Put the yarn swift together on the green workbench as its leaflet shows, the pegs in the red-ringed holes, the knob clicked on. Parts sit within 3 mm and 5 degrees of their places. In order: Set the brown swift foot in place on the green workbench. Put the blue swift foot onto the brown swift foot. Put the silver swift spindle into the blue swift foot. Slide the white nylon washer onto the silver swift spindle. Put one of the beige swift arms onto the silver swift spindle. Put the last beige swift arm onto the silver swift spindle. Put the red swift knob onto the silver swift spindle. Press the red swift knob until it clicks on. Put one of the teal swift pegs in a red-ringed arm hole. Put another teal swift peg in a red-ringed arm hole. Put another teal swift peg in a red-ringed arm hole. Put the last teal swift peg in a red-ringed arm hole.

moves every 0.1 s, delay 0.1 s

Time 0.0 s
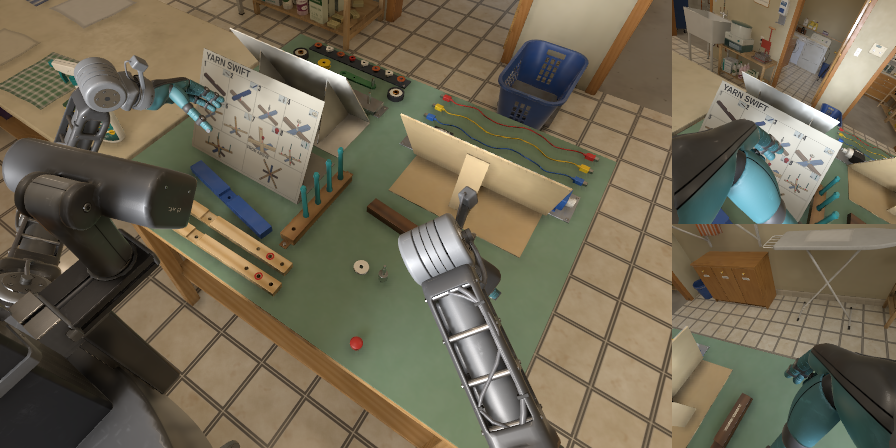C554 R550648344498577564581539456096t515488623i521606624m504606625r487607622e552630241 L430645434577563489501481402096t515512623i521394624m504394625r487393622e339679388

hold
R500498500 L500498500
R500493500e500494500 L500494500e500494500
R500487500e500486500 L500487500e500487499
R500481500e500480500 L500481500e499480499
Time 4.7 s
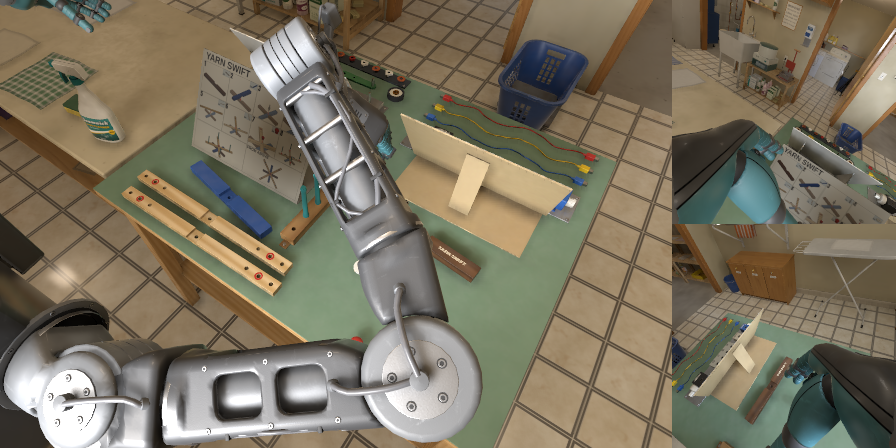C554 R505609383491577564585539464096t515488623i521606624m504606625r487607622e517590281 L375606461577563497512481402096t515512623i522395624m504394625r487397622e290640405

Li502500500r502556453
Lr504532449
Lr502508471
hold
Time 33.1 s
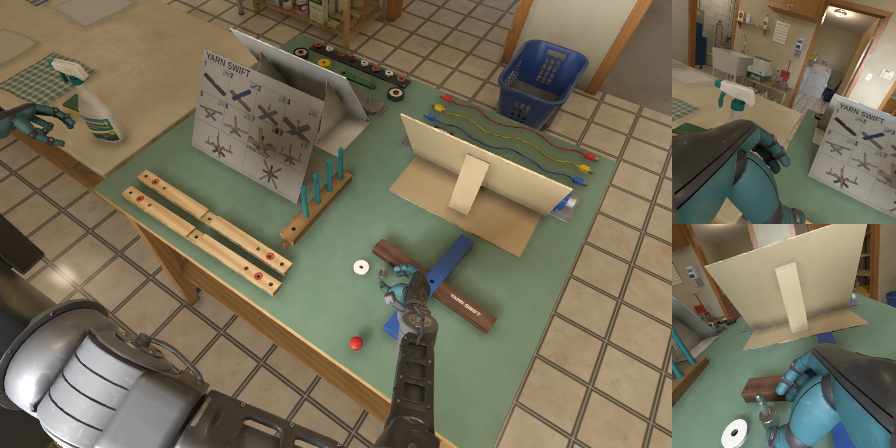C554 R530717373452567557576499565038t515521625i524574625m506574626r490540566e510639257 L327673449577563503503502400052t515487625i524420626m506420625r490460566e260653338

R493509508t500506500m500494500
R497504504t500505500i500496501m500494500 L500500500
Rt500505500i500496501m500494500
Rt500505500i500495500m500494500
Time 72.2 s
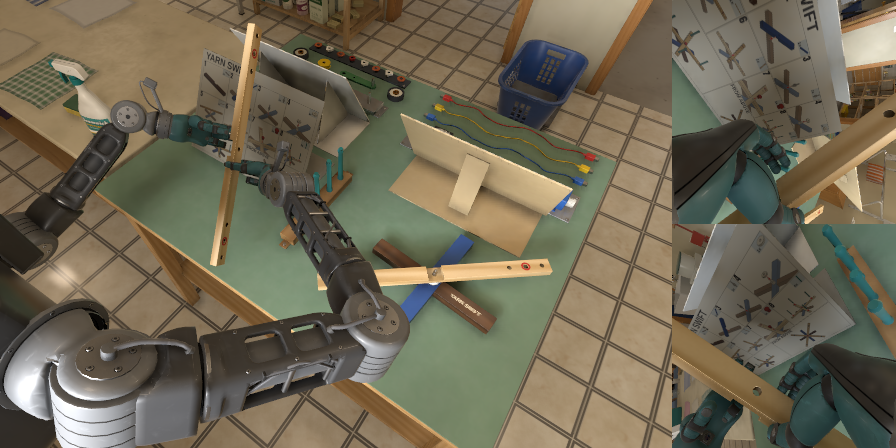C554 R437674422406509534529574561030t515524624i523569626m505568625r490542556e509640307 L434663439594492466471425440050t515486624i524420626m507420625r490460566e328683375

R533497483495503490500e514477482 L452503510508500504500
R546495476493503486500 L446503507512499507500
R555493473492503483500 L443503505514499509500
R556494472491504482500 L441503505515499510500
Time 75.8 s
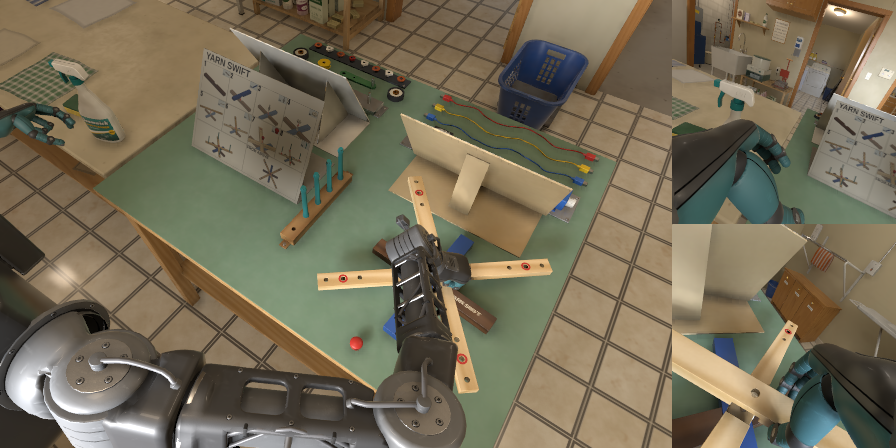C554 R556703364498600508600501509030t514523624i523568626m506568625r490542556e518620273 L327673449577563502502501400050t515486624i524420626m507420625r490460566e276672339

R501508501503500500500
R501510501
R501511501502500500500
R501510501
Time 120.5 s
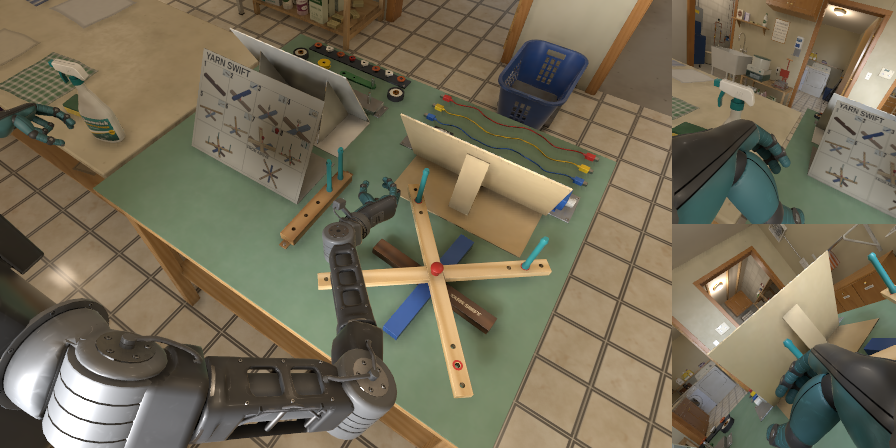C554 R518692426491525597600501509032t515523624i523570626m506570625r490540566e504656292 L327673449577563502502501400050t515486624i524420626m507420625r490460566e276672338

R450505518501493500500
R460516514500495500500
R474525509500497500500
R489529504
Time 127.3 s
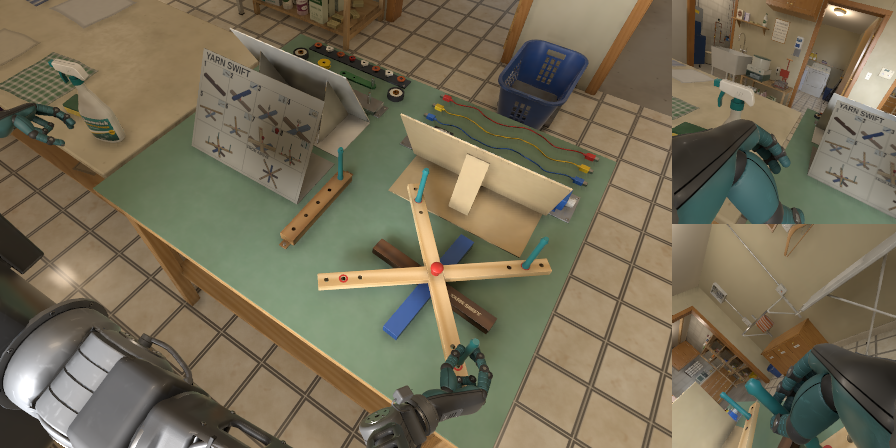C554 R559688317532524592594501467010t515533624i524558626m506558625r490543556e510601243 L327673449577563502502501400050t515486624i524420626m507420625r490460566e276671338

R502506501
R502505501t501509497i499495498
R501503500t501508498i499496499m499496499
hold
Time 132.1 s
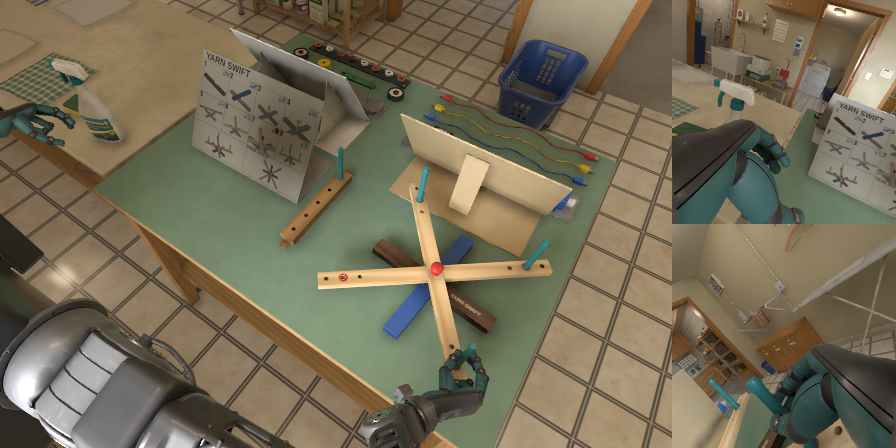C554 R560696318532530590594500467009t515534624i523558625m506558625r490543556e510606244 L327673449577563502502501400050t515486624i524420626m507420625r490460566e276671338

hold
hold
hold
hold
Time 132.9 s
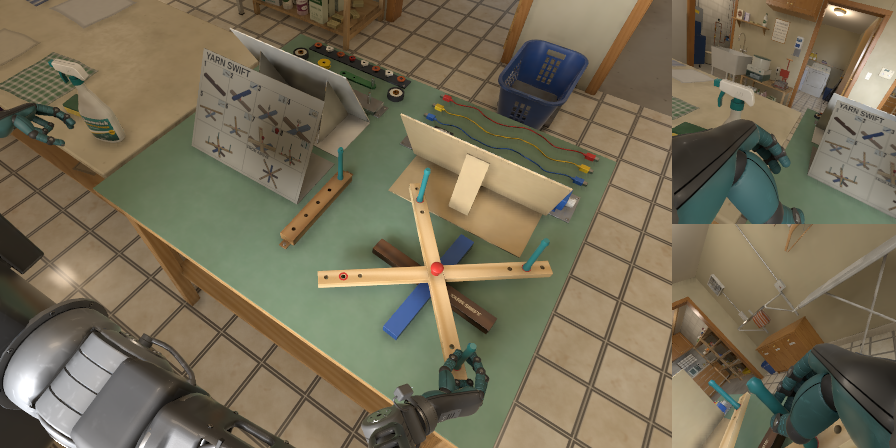C554 R560696318532530590594500467009t515534624i523558625m506558625r490543556e510606244 L327673449577563502502501400050t515486624i524420626m507420625r490460566e276671338

Rt500512496m500495498
hold
Rt500507498i500496499m500497499
Rt500501500i500499500m500499500
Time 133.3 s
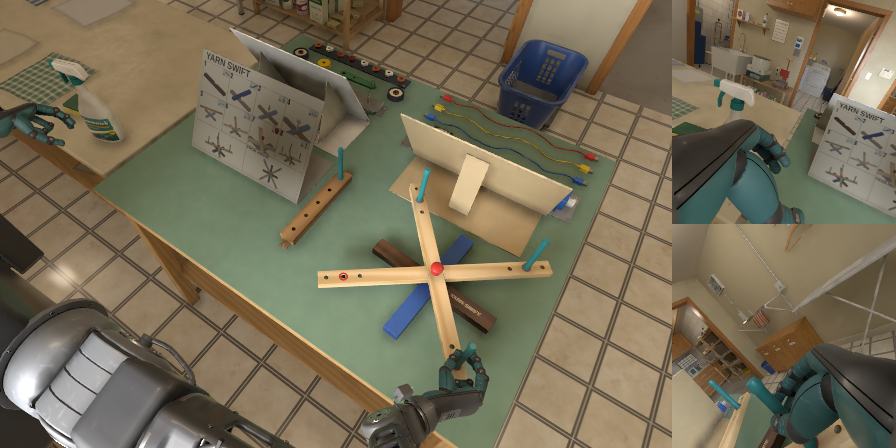C554 R560696318532530590594500467009t515534624i523558625m506558625r490543556e510606244 L327673449577563502502501400050t515486624i524420626m507420625r490460566e276671338

Rt500498500i500502500m500501500
Rt500496500i500504500m500504500
Rt500492500i500510500m500509500r500499502
Rt500490500i500511500m500512500r500499505
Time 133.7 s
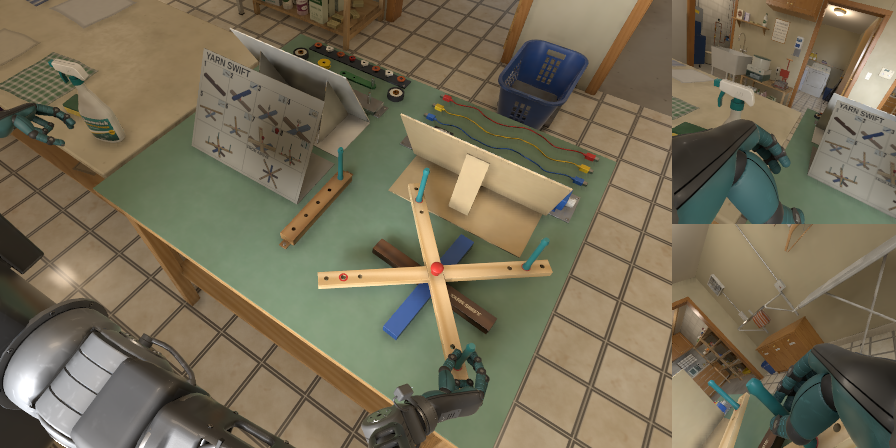C554 R560696318532530590594500467013t515531624i524560625m506560625r490543556e510606244 L327673449577563502502501400050t515486624i524420626m507420625r490460566e276671338

Rt500494500i500508500m500508500r500499505
Rr500499506
Rr500499505
Rr500499504
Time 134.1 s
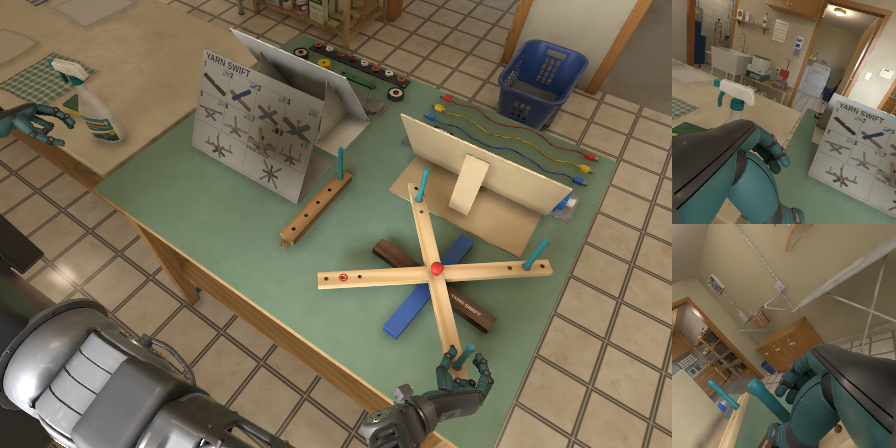C554 R560696318532530590594500467032t515523624i524570625m506570625r490541561e510606244 L327673449577563502502501400050t515486624i524420626m507420625r490460566e276671338

R499499497r500499503
R497497491
R494492483
R492482476
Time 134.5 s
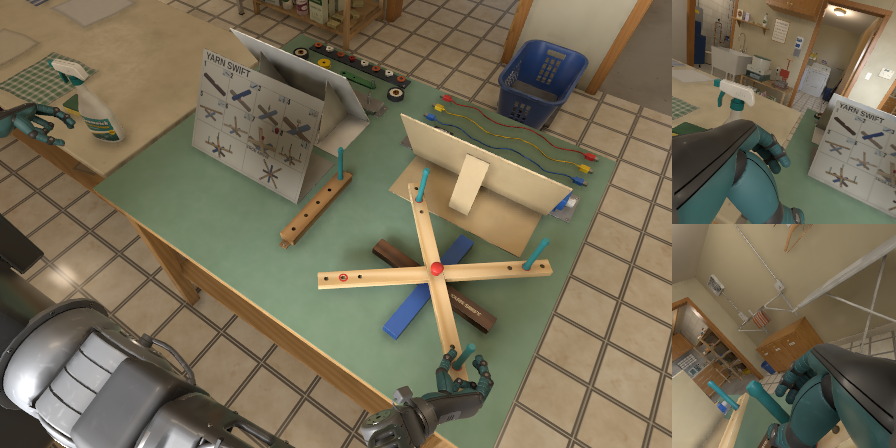C554 R559696316532530590594500467032t515523624i524570626m506570625r490540566e510605244 L327673449577563502502501400050t515486624i524420626m507420625r490460566e276671338

R492469476e491463494
R495455485
R497448498
R495454511500498500500
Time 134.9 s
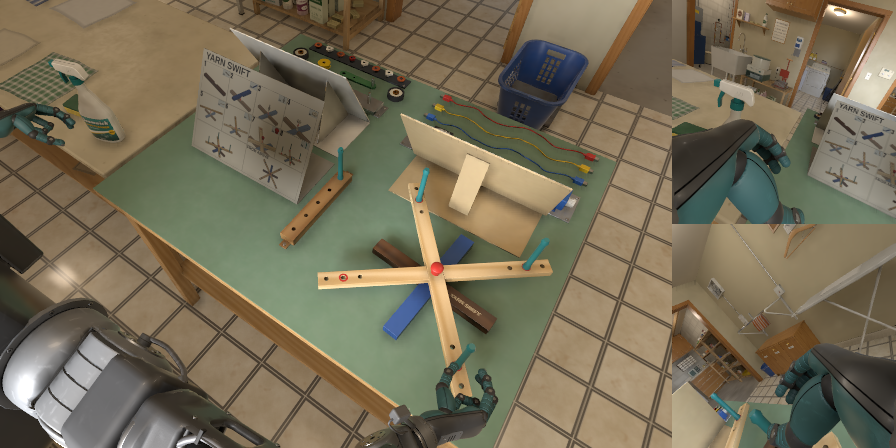C554 R556683307532530590594500467032t515523624i524570626m506570625r490540566e507589242 L327673449577563502502501400050t515486624i524420626m507420625r490460566e276671338

R491468524501497500500
R487488537501496500500
R483503548501495500500
R480512554501494500500
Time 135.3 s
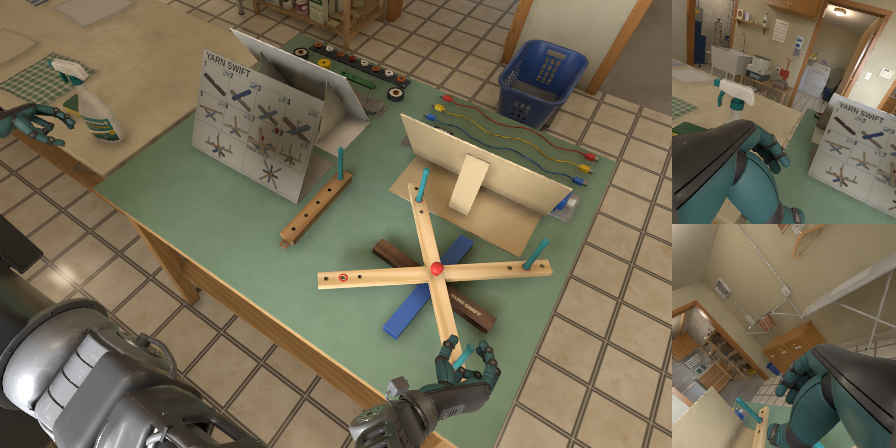C554 R552669317529530591595500470032t515523624i524570626m506570625r490540566e503579241 L327673449577563502502501400050t515486624i524420626m507420625r490460566e277671338

R479516557501493500500
R479518558501493500500
R479518558501494500500
R478518557501494500500
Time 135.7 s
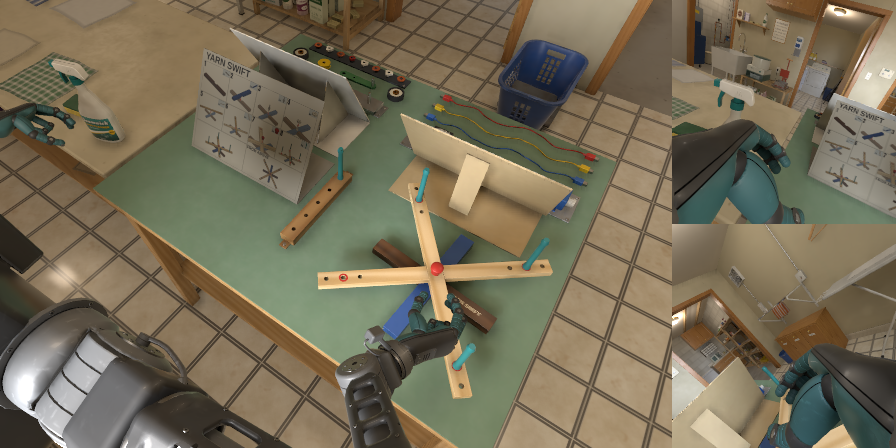C554 R543675341520528594598500480032t515523624i524570626m506570625r490540566e509597243 L327673449577563502502501400050t515486624i524420626m507420625r490460566e276671338

R478518557501494500500
R479517557501493500500
R479517558501493501500
R478517557500494500500
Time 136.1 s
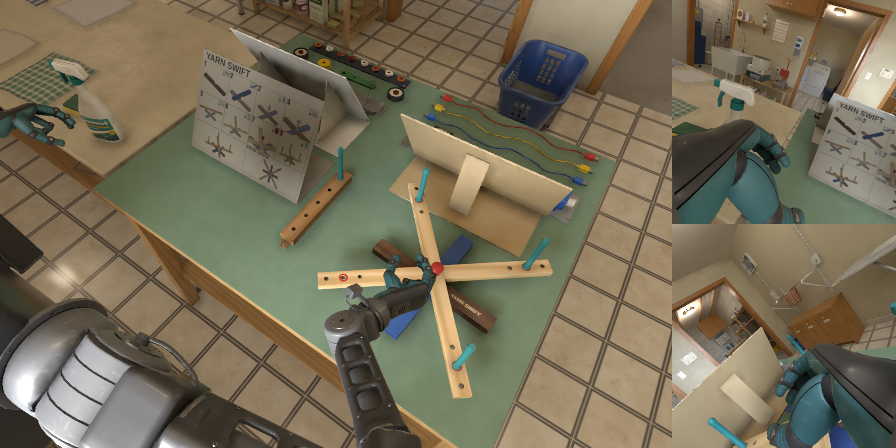C554 R534682363512527596599501487032t515523624i524570626m506570625r490540566e512623250 L327673449577563502502501400050t515486624i524420626m507420625r490460566e276671338

R478517557501494500500
R479518557501493500500
R479518558501493500500
R478517558501494500500
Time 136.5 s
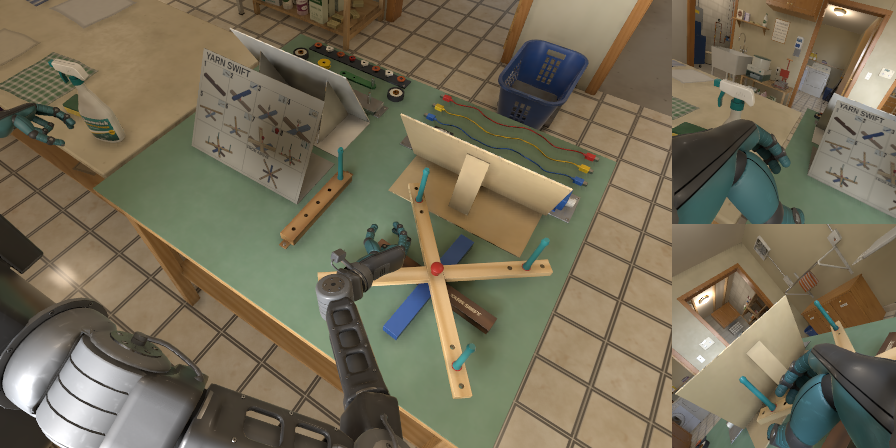C554 R524689389502525597600501497032t515523624i524570626m506570625r490540566e509646264 L327673449577563502502501400050t515486624i524420626m507420625r490460566e276671338

R478517557500494501500
R479518557500494500500e485524549
R479518557501494500500
R480517556501494500500
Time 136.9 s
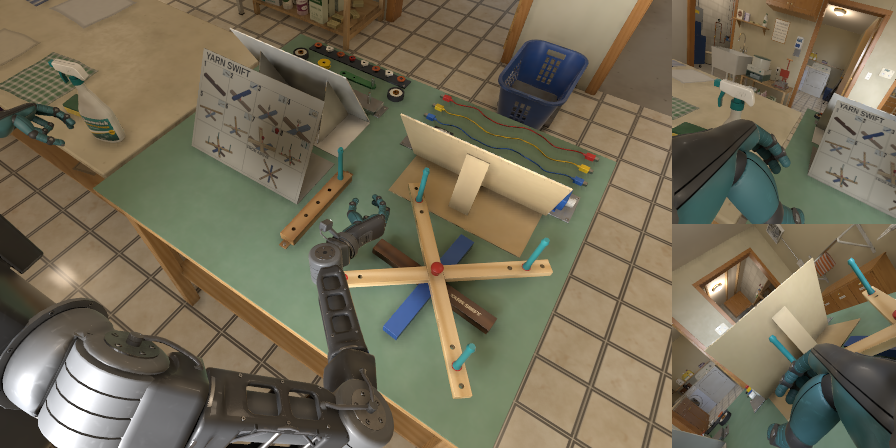C554 R513697417492524597600501508032t515523624i524570626m506570625r490540566e502660284 L327673449577563502502501400050t515486624i524420626m507420625r490460566e276671338

R481516551500494500500
R484513543500495500500
R488510532500496500500
R493508520500498500500
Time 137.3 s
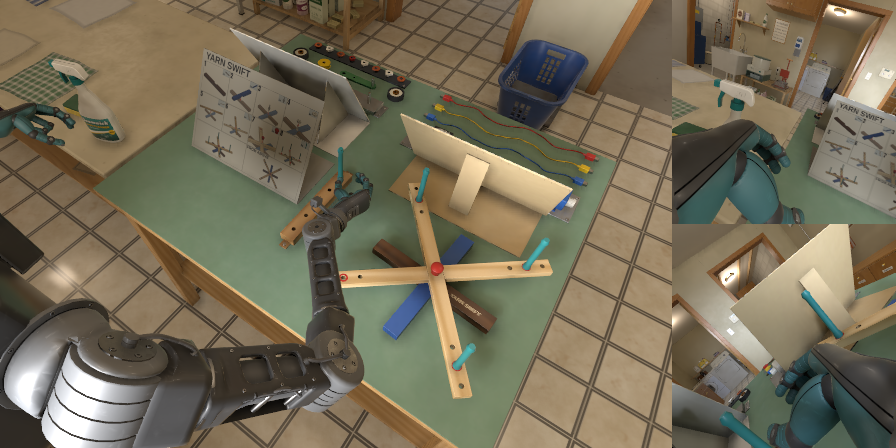C554 R504703439483523596599501517032t515523624i524570626m506570625r490540566e492666304 L327673449577563502502501400050t515486624i524420626m507420625r490460566e276672338

R497505511500499500500
R499502505
hold
hold
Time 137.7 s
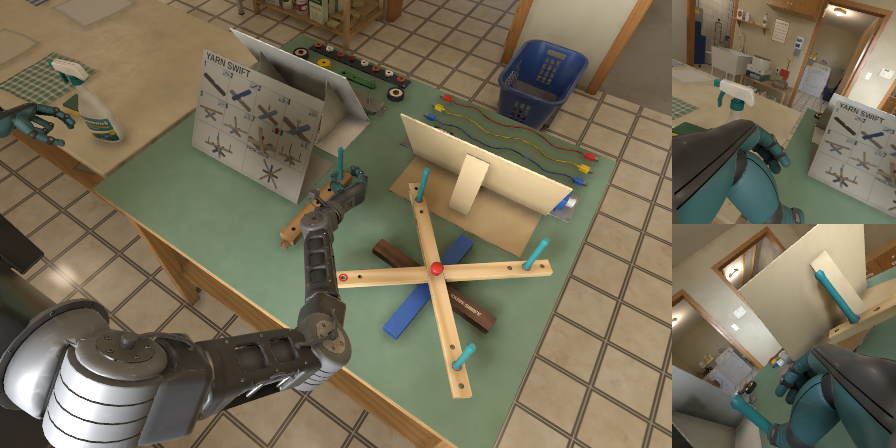C554 R502705446481522596598501519032t515523624i524570626m506570625r490540566e488667311 L327673449577563502502501400050t515486624i524420626m507420625r490460566e276672338

hold
hold
hold
R501500499
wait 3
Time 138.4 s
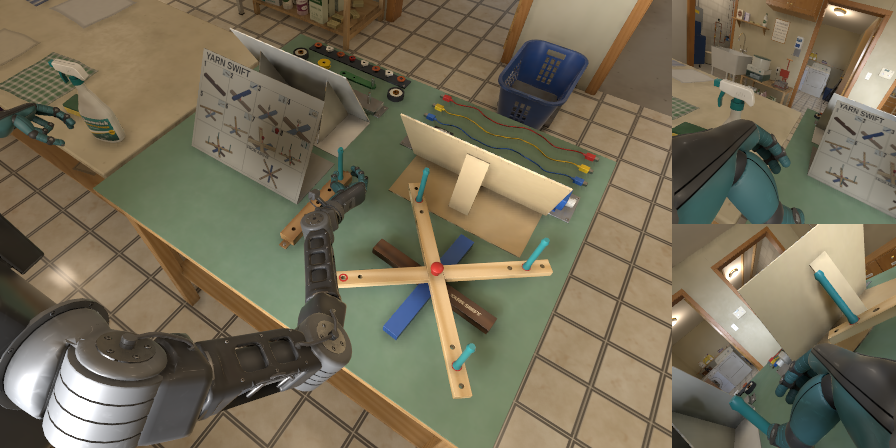C554 R502705445481523596598501519032t515523624i524570626m506570625r490540566e488667310 L327673449577563502502501400050t515486624i524420626m507420625r490460566e276672338

R498501507
R495502514
R493502520501501500500
R494503521t500505500i500494500m500494500
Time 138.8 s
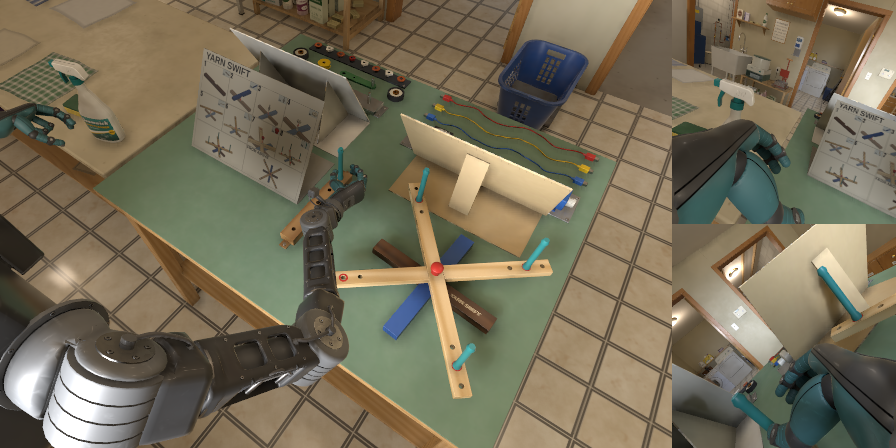C554 R501706448481523596598501519032t515523624i524570626m506570625r490540566e486667313 L327673449577563502502501400050t515486624i524420626m507420625r490460566e276672338

R495503518t500511500i500488500m500488500
R497502513t500511500
R499502506t500504499i500498499m500498499r500500499
Rt500502500i500498500m500498500r500501500
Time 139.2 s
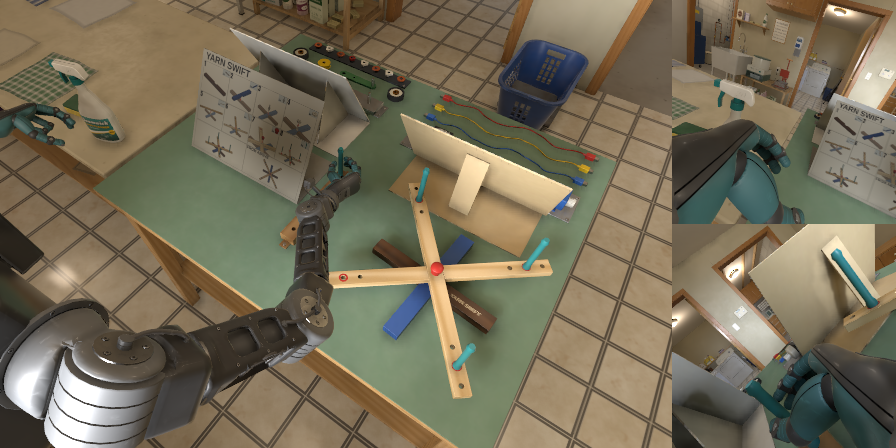C554 R499707456482522596598501518014t515532624i524561626m506561626r490540566e480666322 L327673449577563502502501400050t515486624i524420626m507420625r490460566e276672338

Rt500502499i499497499m500497499
Rt501508498i499493499m500494498r500500498
Rt501513496i499492498m500493497r500500497
hold
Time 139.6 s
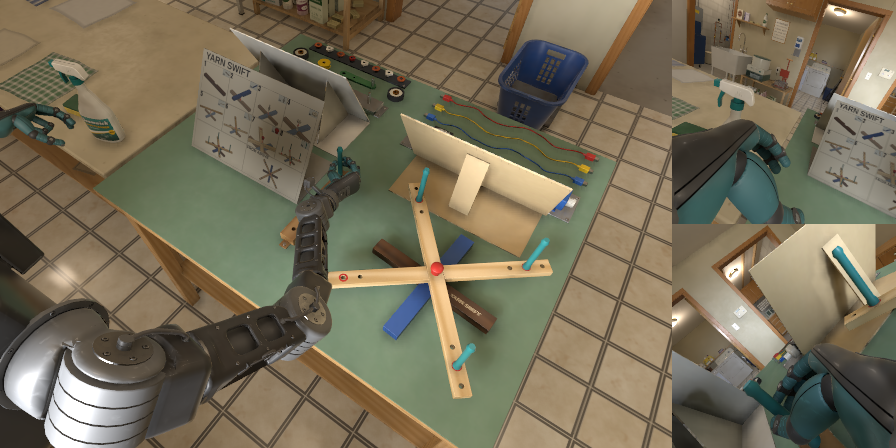C554 R499707456482522596598501518011t515533624i523559625m506559625r490541566e480666322 L327673449577563502502501400050t515486624i524420626m507420625r490460566e276672338

Rr500500497
Rt501513496m499494498r500500497
R500499500
R500494500r500500497
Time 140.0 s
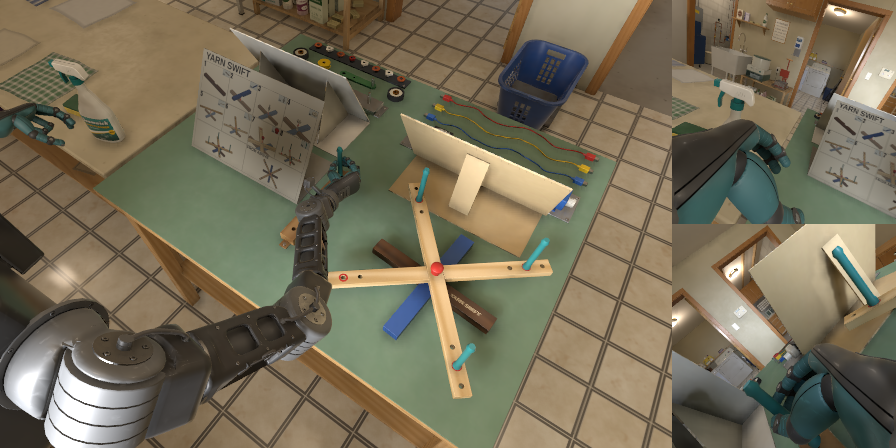C554 R499707456482522596598501518009t515534624i524558625m506558625r490541562e480666322 L327673449577563502502501400050t515486624i524420626m507420625r490460566e276672338

R501488500e508495497
R501482500
R501479500t502512496r500501498
R503485493
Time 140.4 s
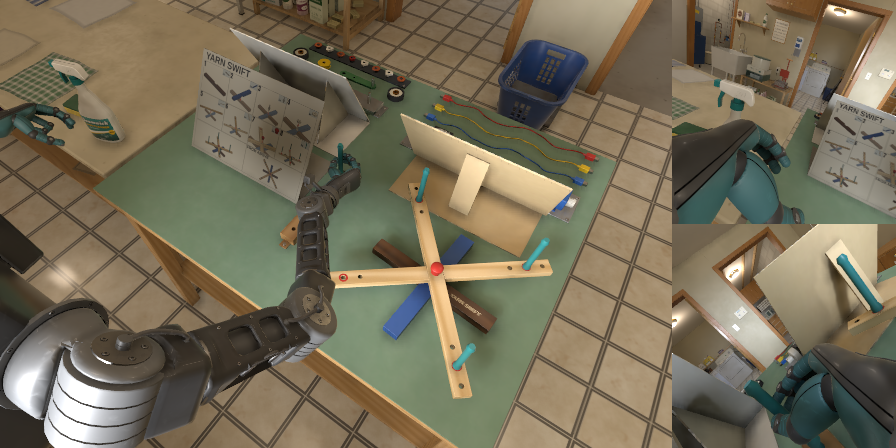C554 R499702456482522596598501518009t515534624i524558626m506558625r490541559e483664321 L327673449577563502502501400050t515486624i524420626m507420625r490460566e276671338

R506491484
R513493469t501511497r500501498
R518491457
R518491448
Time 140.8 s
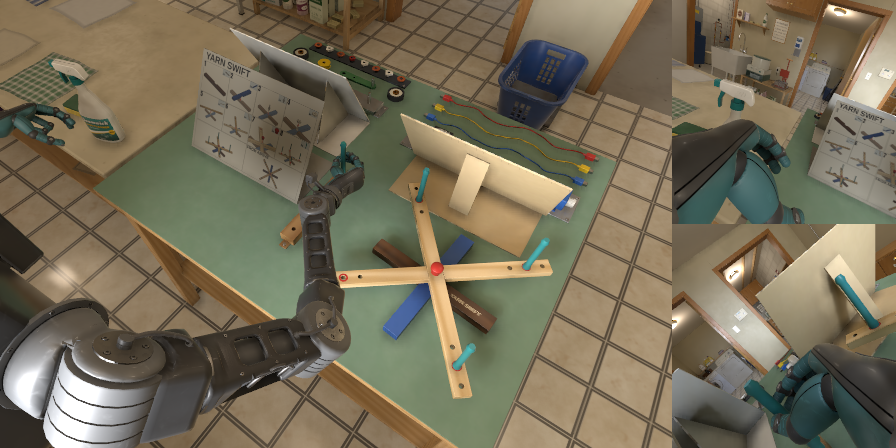C554 R502697449482522596598501518009t515534624i524558626m506558625r490542557e489664312 L327673449577563502502501400050t515486624i524420626m507420625r490460566e276671338

R512491444m500495498r500501500e528489446
R504492443t501510497
R499493442t501509497i499495498
R494494441
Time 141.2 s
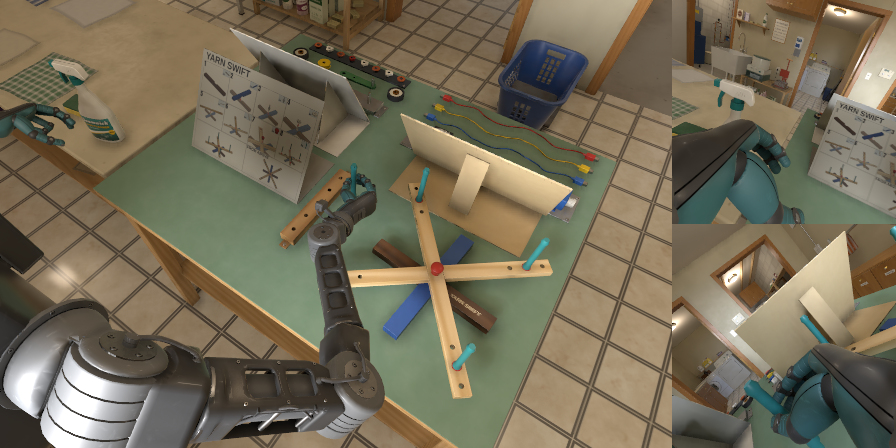C554 R508694428482522596598500518009t515534624i524558626m506558625r490543556e501660289 L327673449577563502502501400050t515486624i524420626m507420625r490460566e276672338

R492495440m500496498
R491495440t501510497
R491495441t501512497i499494498m500495498
R492495443t501512496m500494498
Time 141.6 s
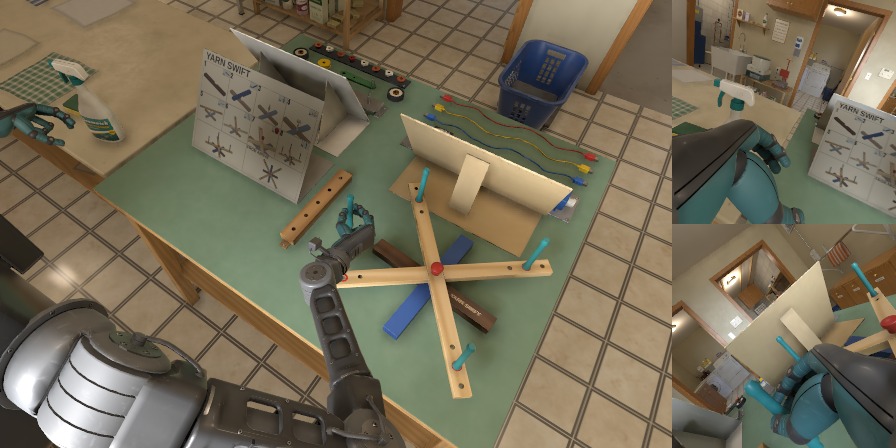C554 R505691399482522596598500518009t515534624i524558625m506558625r490543556e507651267 L327673449577563502502501400050t515486624i524420626m507420625r490460566e276672338

R492496446t502513496i498493498
R494496454t502512496
R495497464t501511497
R497498476t501510497i499494498
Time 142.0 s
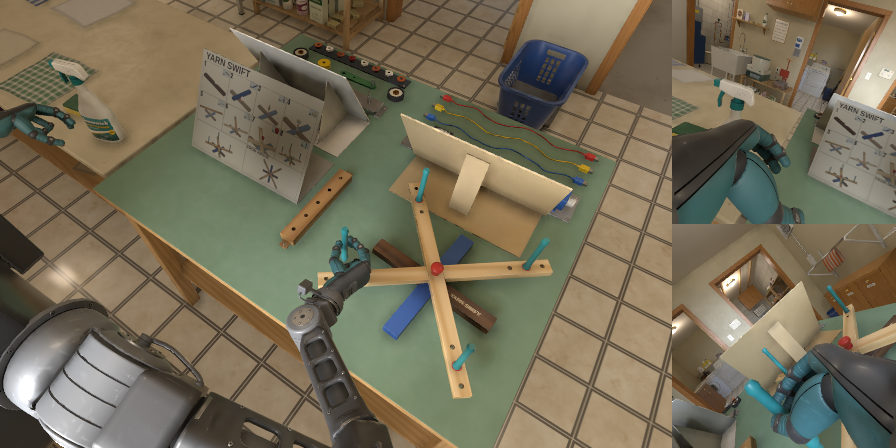C554 R502689376482523596598500518009t515534624i523558626m507558626r490543556e509636252 L327673449577563502502501400050t515486624i524420626m507420625r490460566e276672338

R498499485t501509498m499495498
R499500493t501508498i500495498
Rm499496498
Rt501507498i500496499
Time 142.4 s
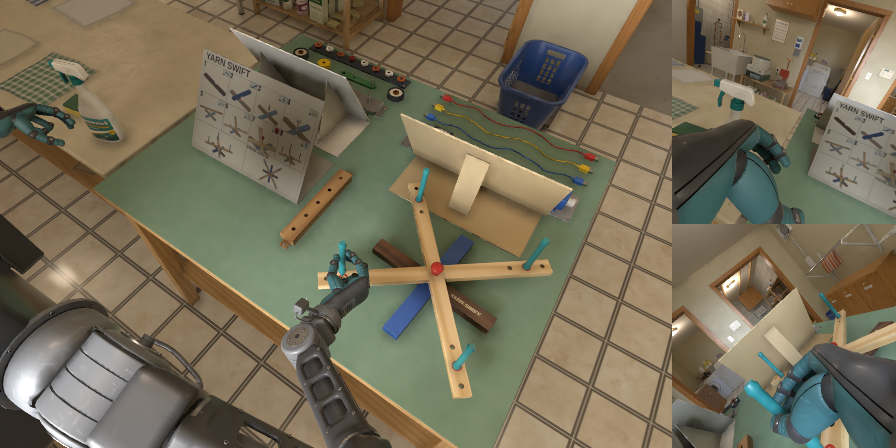C554 R501688369482522596598500518009t515533624i524558625m506558626r490543556e510630249 L327673449577563502502501400050t515486624i524420626m507420625r490460566e276672338

Ri499497499m500497498
Rt501506498m500497499
R500501500r500500501
R501502500t501507498i499496499
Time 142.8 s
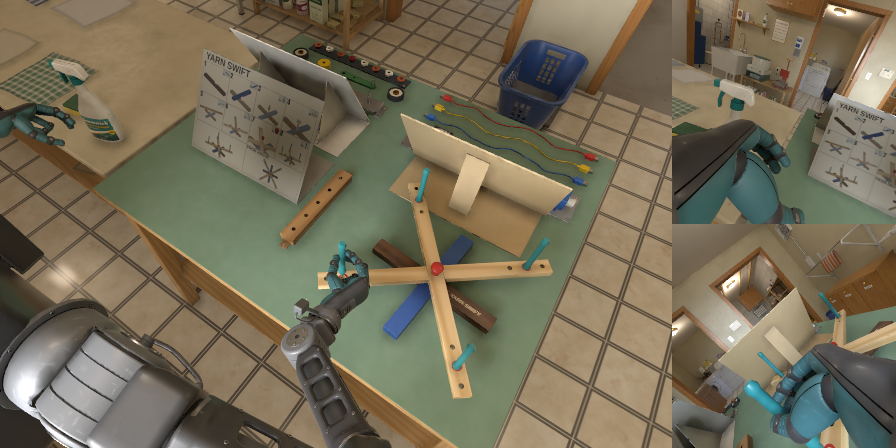C554 R501688369482522596598500518010t515533624i524558626m506558625r490543556e510630249 L327673449577563502502501400050t515486624i524420626m507420625r490460566e276672338

R501504500499500501500t501509497i499495498m500496498
R502506500498500501500t501510497m500495498
R502505500t501511497i499494498r500500499
R501503500499500501500t501512497
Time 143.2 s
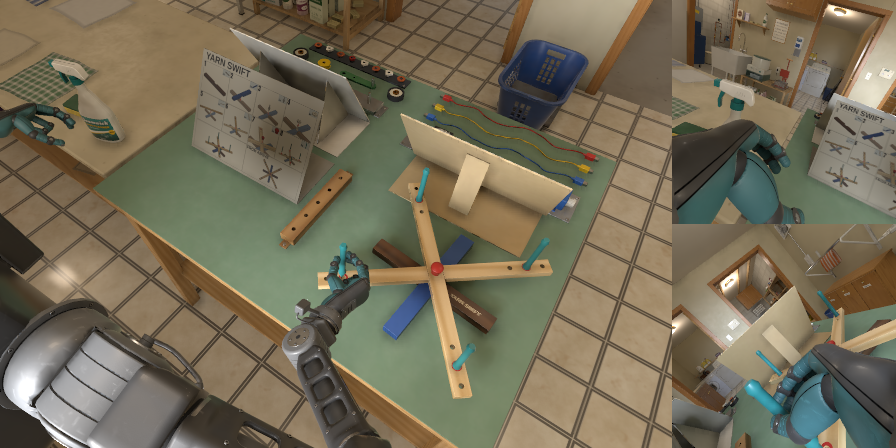C554 R501690369482523596598502518009t515534624i523558625m506558625r490543557e510631249 L327673449577563502502501400050t515486624i524420626m507420625r490460566e276672338

R501502500t501513496i499493498m500494497
Rt501512496
Rt501510497i499494498m500494498
Rt501509497m499495498
